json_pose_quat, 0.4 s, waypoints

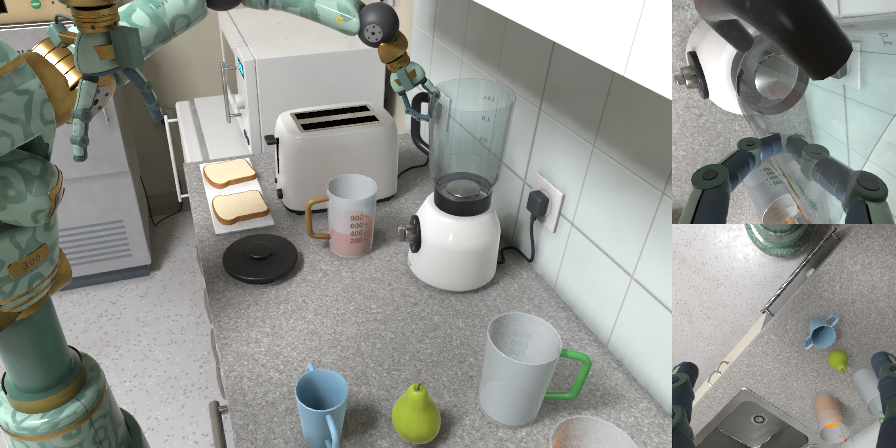R 303 6 479, 0 0 -100, 0 100 0, 83, tips 0 -50 96, 0 49 97. L 429 532 317, 49 21 -85, 77 35 53, 0, tips 0 6 96, 0 -4 96. Camera 722 -347 720, -39 73 -56, 88 47 0
{"right": {"position": [0.303, 0.006, 0.479], "rotation": [0.001, 0.000, -1.000, 0.001], "gripper": 0.083, "thumb": [0.000, -0.050, 0.096], "index": [0.000, 0.049, 0.097]}, "left": {"position": [0.429, 0.532, 0.317], "rotation": [0.151, 0.523, 0.806, 0.231], "gripper": 0.000, "thumb": [0.000, 0.006, 0.096], "index": [0.000, -0.004, 0.096]}}

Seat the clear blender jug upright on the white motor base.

{"left": {"position": [0.428, 0.532, 0.315], "rotation": [0.153, 0.523, 0.805, 0.233], "thumb": [0.000, -0.022, 0.072], "index": [0.000, 0.031, 0.051]}}
